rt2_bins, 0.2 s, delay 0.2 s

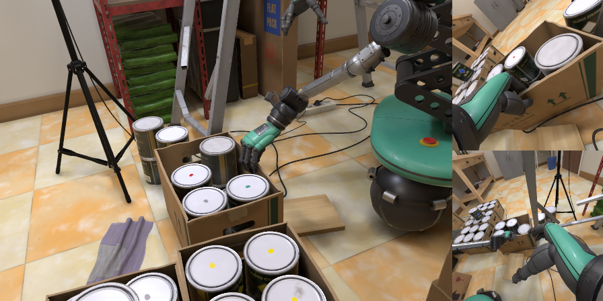R 466 -11 541, -33 68 -65, 93 37 -8, 96, tips 15 -12 123, 21 106 124, 4 106 125, -13 107 122, -28 104 102. L 538 317 217, 8 8 -99, -70 -71 -11, 0, tips 15 -43 123, 22 -57 127, 3 -58 127, -13 -59 124, -28 -60 110. Camera 235 1124 791, 37 -77 -52, -92 -38 -8

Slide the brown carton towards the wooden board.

0 128 128 128 128 128 128 0 128 128 128 128 128 128 128 128 128 128 128 128 128 128 128 123 124 128 128 128 128 255 128 128 128 128 128 128 128 128 128 128 128 128 128 128 128
